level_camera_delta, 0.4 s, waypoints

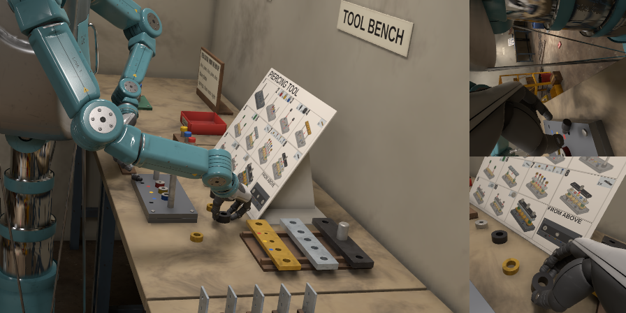R 58 682 1649, -25 88 40, 85 0 53, 29, tips 15 25 124, 24 69 125, 6 69 125. L -190 635 1801, 60 71 -37, 53 0 85, 16, tips 15 -25 124, 16 -68 125, 6 -43 74. Base. Camera 1520, 4 31 95, 99 -12 0

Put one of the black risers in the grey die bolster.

R500501500500500500485t501514497i499493498m501494499 L505526495499501501501t500500500i500500500m500499499 B500500500
